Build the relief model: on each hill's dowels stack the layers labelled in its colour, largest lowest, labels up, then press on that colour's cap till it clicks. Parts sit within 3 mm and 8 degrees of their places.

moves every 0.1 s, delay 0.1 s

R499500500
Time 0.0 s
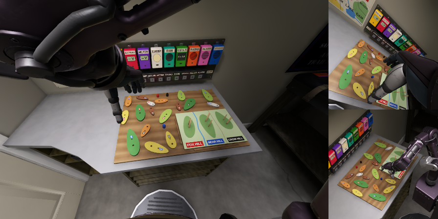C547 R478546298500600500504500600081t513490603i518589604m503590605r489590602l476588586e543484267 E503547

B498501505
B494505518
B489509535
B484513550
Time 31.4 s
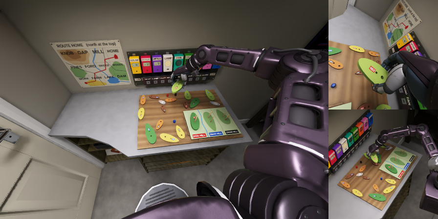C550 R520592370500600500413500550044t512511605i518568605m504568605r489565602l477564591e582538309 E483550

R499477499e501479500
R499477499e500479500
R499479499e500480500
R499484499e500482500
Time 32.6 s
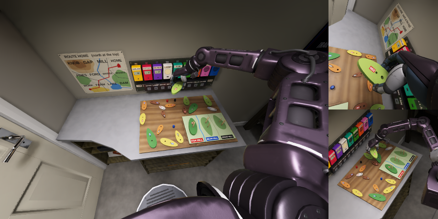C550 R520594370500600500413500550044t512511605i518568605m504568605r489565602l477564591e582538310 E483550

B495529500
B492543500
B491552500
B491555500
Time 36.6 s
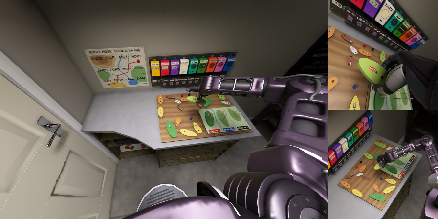C550 R552617367500600500531500595044t513512604i518568605m503568605r490566602l477564591e592549302 E483550

R515511497500520500500
R515512497500520499500
R516511498500521499500
R515512498500521500500
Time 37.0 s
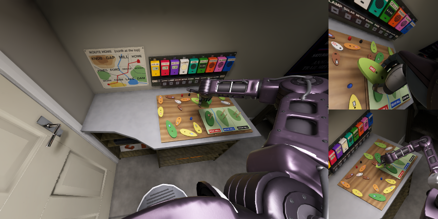C550 R558622367500600500556500583044t513512604i518568605m503568605r490566602l477564591e591551304 E483550

R515511498500520500500
R516511497500520500500
R516511497500520500500e493500507
R516511498500520500500e491500508
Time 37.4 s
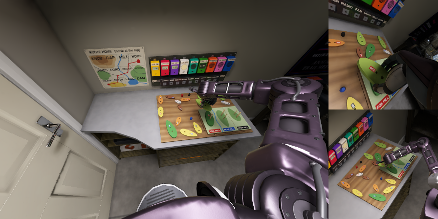C550 R565627366500600500577501563044t513512604i518568605m503568605r490566602l477564591e589553306 E483550

R515511498500520499500e492503506
R515512497500520499500e494507504
R516511497500520500500e493508506
R516511498500520500500e492507506
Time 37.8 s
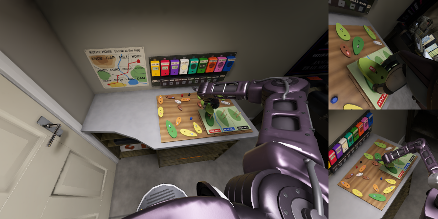C550 R572632365500600500592500539044t513512604i518568605m503568605r490566602l477564591e586555308 E483550

R516511498500520500500
R516511497500520499500
R516512497500520499500e489505507
R514511498501519500500e488503508
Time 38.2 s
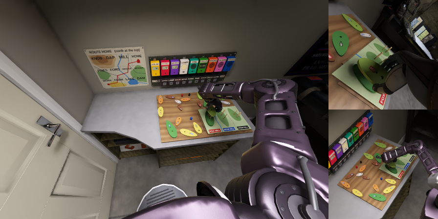C550 R578637365500600499599500512044t513512604i518568605m503568605r490566602l477564591e583557310 E483550

R510509499501514500500e491504505
R505508498500508500500
R502507498
R500505499500501500500
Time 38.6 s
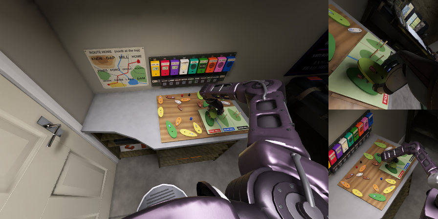C550 R582641365500600500600500495044t513512604i518568605m503568605r490566602l477564591e579560313 E483550

R500502499
hold
hold
R500501499
R501502500
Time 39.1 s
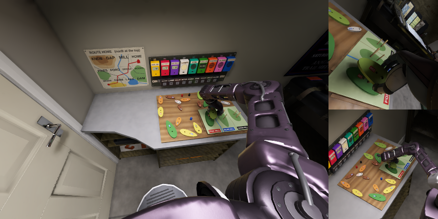C550 R582643365500600500600500494044t513512604i518568605m503568605r490566602l477564591e578561313 E483550

R500504500
R500506500
R499508499
R499508499
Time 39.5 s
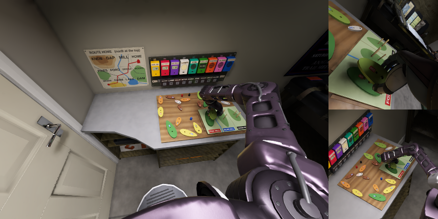C550 R583645365500600500600500494044t513512604i518568605m503568605r490566602l477564591e577562313 E483550

R499508499
R499508499
R499505499
hold
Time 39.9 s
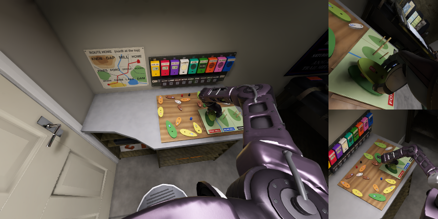C550 R583649365500600500600500494044t513512604i518568605m503568605r490566602l477564591e576565314 E483550

hold
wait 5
R498505499
R498510498
R498514499
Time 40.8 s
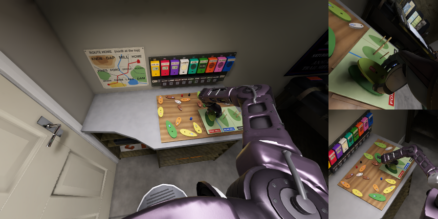C550 R583649365500600500600500494044t513512604i518568605m503568605r490566602l477564591e575565314 E483550

R499513499
R499514499
R499513499
R499510499t499518497i500490500
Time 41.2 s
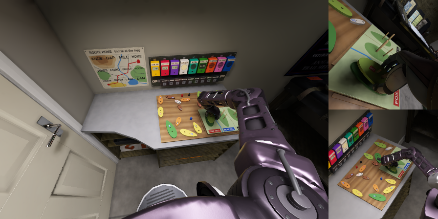C550 R583655365500600500600500494044t513512604i518569605m503568605r490566602l477564591e573570314 E483550

R499506499
hold
hold
hold
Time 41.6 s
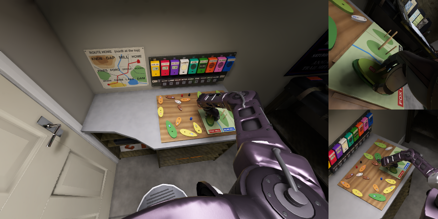C550 R583658365500600500600500494044t512512604i518568606m503568605r490566602l477564591e571572314 E483550

R499500499t500509499i500495500m500496499r500499500
R499501499t501500500i500501500m500499500r500499500
Rt500498500i500502500m500502500r500502500l500502500
Rt500496500i500504500m500504500r500504500l500505500
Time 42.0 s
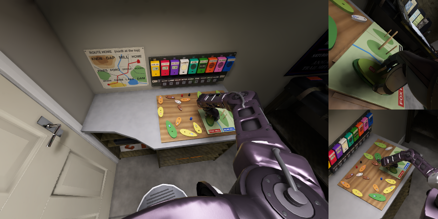C550 R583659365500600500600500494047t512510604i518570606m503569605r490566602l477564591e571572314 E483550

Rt500489500i500510500m500510500r500511500l500512500
R499497499t500489500i500510500m500511500r500512500l500514498
R499484499t500493500i500505499m500506500
R500470499
